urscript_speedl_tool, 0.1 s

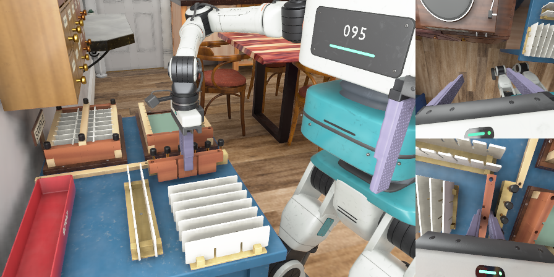R -55 476 758, 0 100 0, -32 0 95, 20. L 246 234 270, 0 100 0, -49 0 87, 128. Base. Camera 1263, 0 47 88, 100 0 0

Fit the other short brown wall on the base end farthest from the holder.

speedl(in_tool([0.003, 0.011, -0.198, 0.00, 0.00, 0.00]), a=5) # right
rq_move(237) # right
speedl(in_tool([0.000, 0.000, 0.000, 0.00, 0.00, 0.00]), a=5) # left
rq_move(0) # left
set_base([0.000, 0.000, 0.00])
